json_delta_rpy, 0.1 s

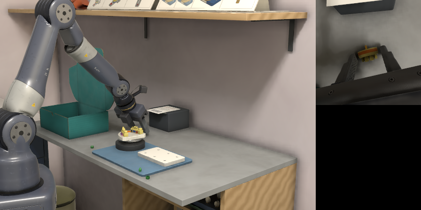R 514 248 20, 44 33 -83, 59 -81 0, 50. Camera 72 -1333 480, 30 93 -22, 95 -31 0

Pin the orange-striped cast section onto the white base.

{}
